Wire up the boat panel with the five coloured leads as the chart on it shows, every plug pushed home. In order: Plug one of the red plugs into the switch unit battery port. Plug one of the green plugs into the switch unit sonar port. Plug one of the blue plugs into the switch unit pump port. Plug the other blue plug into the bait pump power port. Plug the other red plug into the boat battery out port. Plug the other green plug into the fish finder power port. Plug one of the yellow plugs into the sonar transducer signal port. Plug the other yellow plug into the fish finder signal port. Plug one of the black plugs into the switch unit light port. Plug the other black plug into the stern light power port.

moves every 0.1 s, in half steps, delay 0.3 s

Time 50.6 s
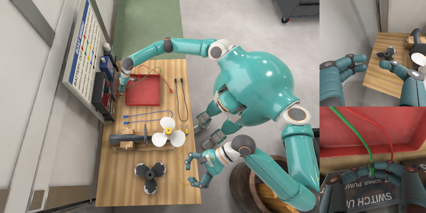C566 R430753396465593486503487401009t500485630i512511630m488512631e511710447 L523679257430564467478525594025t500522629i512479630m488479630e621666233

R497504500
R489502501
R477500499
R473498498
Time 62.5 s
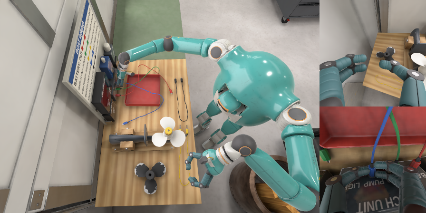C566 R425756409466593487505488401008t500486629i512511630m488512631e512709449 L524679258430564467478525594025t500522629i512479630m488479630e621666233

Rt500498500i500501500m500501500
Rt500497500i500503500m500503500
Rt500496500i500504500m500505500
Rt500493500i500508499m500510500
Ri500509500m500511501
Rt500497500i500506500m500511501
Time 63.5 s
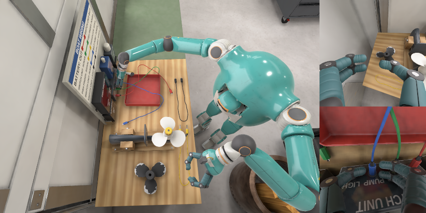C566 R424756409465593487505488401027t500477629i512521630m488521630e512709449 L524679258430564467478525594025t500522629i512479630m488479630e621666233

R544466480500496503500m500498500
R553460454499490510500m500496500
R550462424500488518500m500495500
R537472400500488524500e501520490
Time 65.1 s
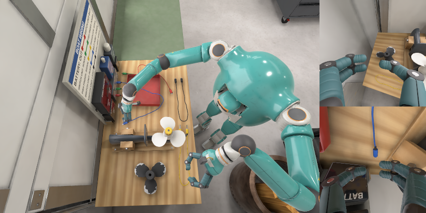C566 R440749341470592473540487410026t500478629i512521631m488521631e503712416 L523679257431564467478525594025t500522629i512479630m488479630e620666233

R499502502
hold
hold
R500512500500504500500
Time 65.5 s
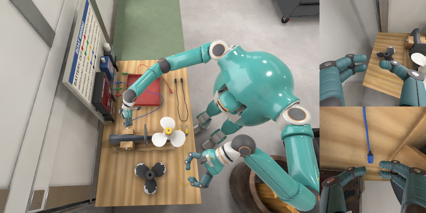C566 R440755338471592473541486410026t500478629i512521631m488521631e504714411 L523679258430564467478525594025t500522629i512479630m488479630e621666233

R500526497500508500500
R500538497
R501538498
R502534501
R500526500
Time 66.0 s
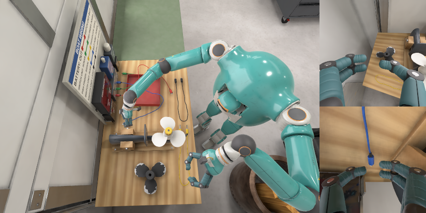C566 R440758338470592474539486409026t500478629i512521631m488521631e504716411 L523679258430564467478525594025t500522629i512479630m488479630e621666233

R500516500
hold
hold
Rt500502501i500495500m500496500
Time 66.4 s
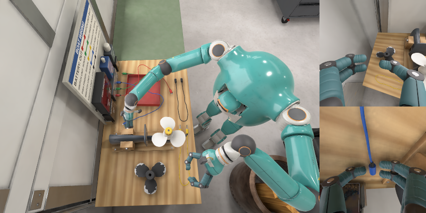C566 R440766338470592474538486409026t500478629i512521631m488521631e505718410 L523679258430564467478525594025t500522629i512479630m488479630e621666233

Rt500503501m500495500
Ri500495500m500495500
Rt500503500i500495500m500495500
Rt500503500i500495500m500495500
Rt500503500i500495500m500495500
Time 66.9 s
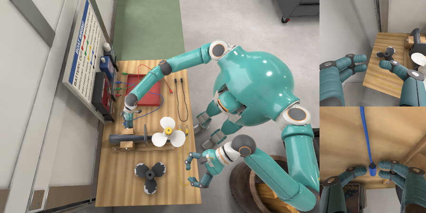C566 R440766338470592474538487409021t500480629i512518631m488518631e506718410 L524679258430564467478525594025t500522629i512479630m488479630e621666233

Rt500503500i500495500m500495500
Rt500504500i500495500m500495500
Rt500499500i500500501m500499500
Rt500508495i500494497m500493496
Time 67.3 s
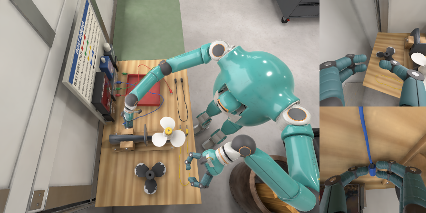C566 R440766338470592474538486409013t500483629i512514630m488513631e506719410 L524679257430564467478525594025t500522629i512479630m488479630e621666233

Rt500516488i500487492m500486490
Rt500522484i500482489m500482487
R500502503t500521485i500484490
R500490503t500522484i500483490m500479486
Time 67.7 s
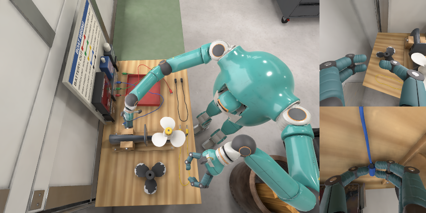C566 R440766338470592474538486409010t500484629i512512630m488511631e506719410 L524679258430564467478525594025t500522629i512479630m488479630e621666233

R500474500
R498458499t500520486i500485491m500481488
R500454500t500516489i500488493m500484490
R500460500
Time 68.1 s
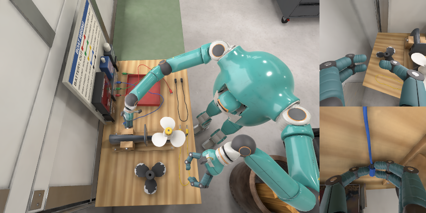C566 R440765339470592474538487409009t500485629i512511630m488511631e505718410 L523679258430564467478525594025t500522629i512479630m488479630e621666233

R500470500
R500484500
hold
R500500500
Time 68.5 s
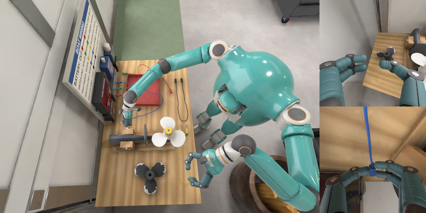C566 R440756338470592474538486409009t500485629i512511630m488512631e504715411 L523679258430564467478525594025t500522629i512479630m488479630e621666233

hold
R500496500
R499478507500502500500
R501454520500504500500
R506440548501510508500
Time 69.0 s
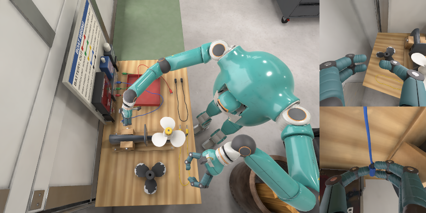C566 R440754338470592474538486409009t500485629i512511630m488512631e503714411 L523679258430564467478525594025t500522629i512479630m488479630e621666233

R512438577501516517500
R514444600499518523500t500517488i500487493m500483489
R513452610497518524500t500519486i500485491m500481487
R514458612497516519500t500521485i500484490m500480486
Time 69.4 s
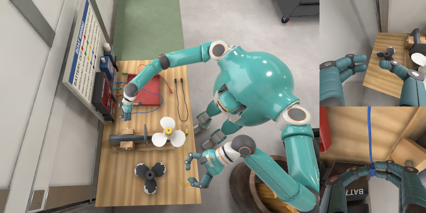C566 R441744346465590476534488407009t500485629i512511630m488512631e503711416 L523679257430564467478525594025t500522629i512479630m488479630e621666233

R512460614498514509500t500522483i500483489m500479485
R508462613500512497500
R504464615501510487500
R501466615501508477500t500521485i500484490m500480486e527460558
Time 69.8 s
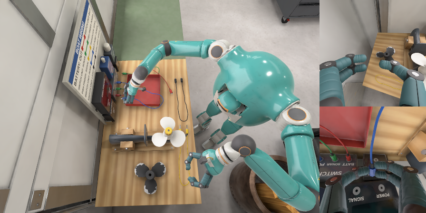C566 R443733370448583480523491403008t500485629i512511630m488512631e508709440 L523679258430564467479525594025t500522629i512479630m488479630e621666233

R494470617501508472500t500518488i500487492m500482488
R479478609501510474500t500518487i500486492
R467490596501510480500t500516489i500488493m500483489
R457504561502506489500
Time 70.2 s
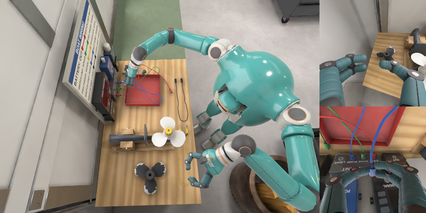C566 R444725395456588483515488402008t500486629i512511630m488512631e515701457 L524679258430564467478525594025t500522629i512479630m488479630e621666233

R455512527
R472512508
R492504501
hold
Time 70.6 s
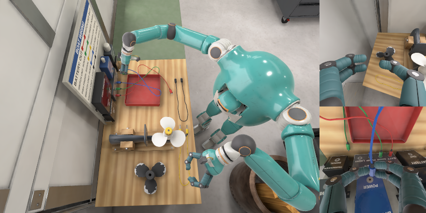C566 R437724412467593485508487401008t500485629i512511630m488512631e516695460 L523679258430564467478525594025t500522629i512479630m488479630e621666233

hold
R490504499
R480508499500502500500
R474508499
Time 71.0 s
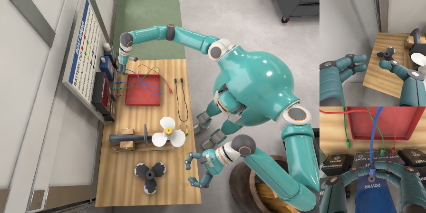C566 R435725413467593486508488401008t500485629i512511630m488512631e514695459 L523679258430564467478525594025t500522629i512479630m488479630e621666233

R476506500500502500500
R477504499
R477502499500502503500
R476502500
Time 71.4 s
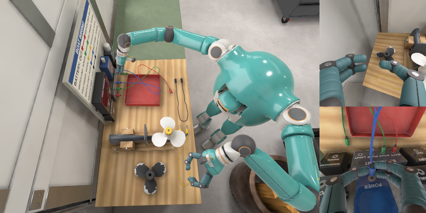C566 R431726413467593486507488401008t500485629i512511630m488512631e513696456 L523679257430564467478525594025t500522629i512479630m488479630e621666233

R476500500
R474498499t500517488m500482488
R472498499t500519487i500486492m500481487
R474496499t500521484i500483489m500480487
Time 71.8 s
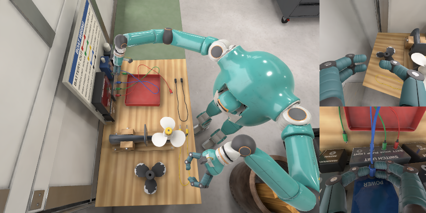C566 R426727413466593487506488401008t500485629i512511630m488512631e510696452 L524679258430564467478525594025t500522629i512479630m488479630e621666233

R476496500t500522483i500482488
R483496501
R490496499
R490496499
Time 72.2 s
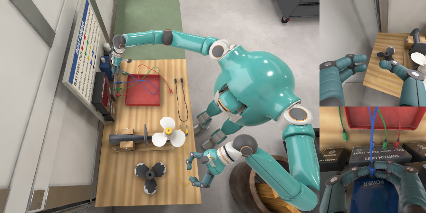C566 R425727413467594487506488401008t500485629i512511630m488512631e509696449 L524679258430564467478525594025t500522629i512479630m488479630e621666233

R490496499
hold
hold
Rt500512493i500490495m500489494
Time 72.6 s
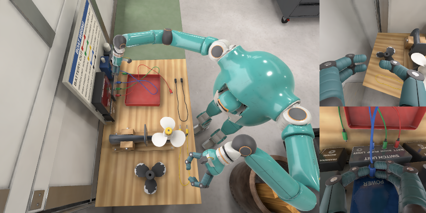C566 R425727413466593487506488401008t500486629i512510630m488512631e509696451 L524679258430564467478525594025t500522629i512479630m488479630e621666233

Rt500499500i500499500m500499500
Rt500498500i500501500m500501500
Rt500497500i500503500m500503500
Rt500497500i500504500m500505500
Rt500493500i500508499m500511500
Ri500509500m500512501
Rt500497500m500512501
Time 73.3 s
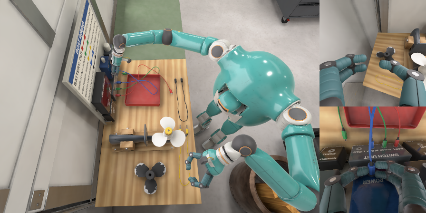C566 R425727413466593487506488401012t500483629i512513631m488511630e509696450 L524679257430564467478525594025t500522629i512479630m488479630e621666233

Ri500503500m500510502
Rm500508502
R508492499498498499500i500499500
R530480499498496499500m500505502
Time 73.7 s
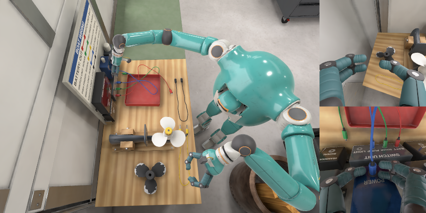C566 R424727413466593487506488401026t500477629i512521630m488519629e509696450 L524679258430564467478525594025t500522629i512479630m488479630e621666233

R560476501500480500500m500499500
R591480499500456500500m500495500
R612490494500438500500
R618504489497430500500
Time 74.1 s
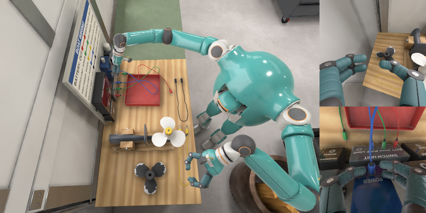C566 R427725413466593486507487401029t500478629i512521630m488526631e510695452 L523679257431564467478525594025t500522629i512479630m488479630e621666233

R621516483497428500500e555524553
R618524480498428499500
R618530478498428499500
R616532476497430497500
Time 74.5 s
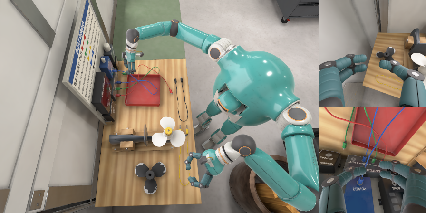C566 R449723411474593473547488412027t500478629i512521630m488522631e522695468 L523679258430564467479525594025t500522629i512479630m488479630e621666233

R613536476497430497500
R612540475498430499500
R612544475498430499500
R607548474498430499500
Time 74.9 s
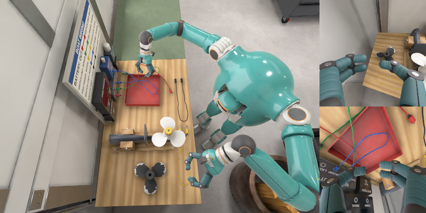C566 R475729406491593463584488448026t500478629i512521630m488522631e532703475 L523679258430564467478525594025t500522629i512479630m488479630e621666233

R598556476497432497500
R586568480497434497500
R563568486498452499500
R533560492500478500500
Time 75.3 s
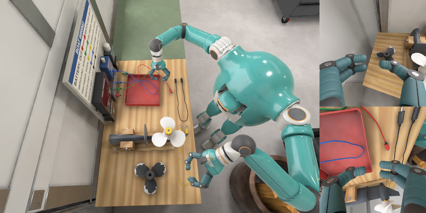C566 R500739400511592463599487498026t500478629i512521630m488522631e538710477 L523679258430564467478525594025t500522629i512479630m488479630e621666233

R514542496
R504520498
hold
hold
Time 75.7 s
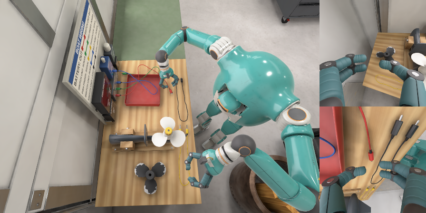C566 R514753397524592469594487532026t500478629i512521630m488522631e541716476 L523679257430564467478525594025t500522629i512479630m488479630e621666233

hold
R500514497
R502528494
R502538494
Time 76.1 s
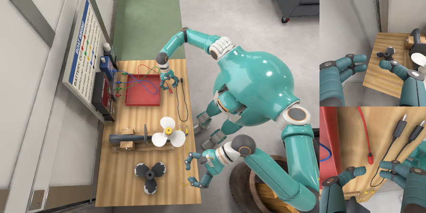C566 R514756397524592469594486532026t500478629i512521630m488522631e541717476 L523679258430564467478525594025t500522629i512479630m488479630e621666233

R501540496
R501536498
R500530500
R500518500
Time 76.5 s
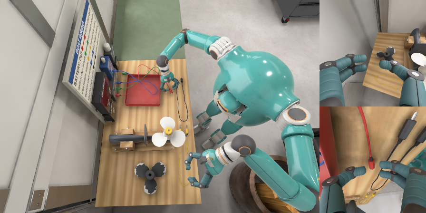C566 R514762396524592469594486532026t500478629i512521630m488522631e542719475 L523679258430564467478525594025t500522629i512479630m488479630e621666233

hold
Rt500499501i500498500m500498499
Rt500502499i500496499m500495498
Rt500506498i500493498m500492497
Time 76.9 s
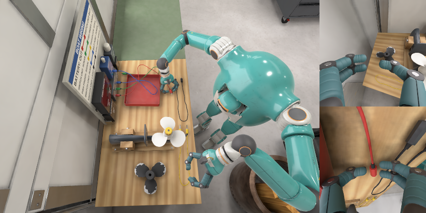C566 R514766395523592469594487532025t500479628i512521630m488522631e544722475 L524679257430564467478525594025t500522629i512479630m488479630e621666233

Rt500514494i500487495m500487494
R500502500t500520489i500482491m500483491
R500488500498498499500t500517491i500484493m500485493
R500472500i500488495m500484492
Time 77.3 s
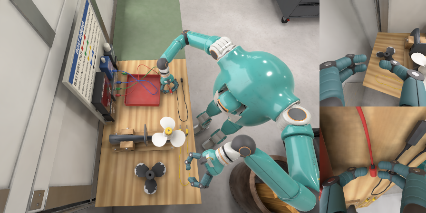C566 R515767396524592469594487532017t500482626i512518628m488516629e544722475 L523679257430564467478525594025t500522629i512479630m488479630e621666233

R499460502500500500500t500513493i500491498m500486494e492490501
R500456500i500492498m500486495
R500460500t500513492i500491497m500485494
R500470500t500514492i500490496
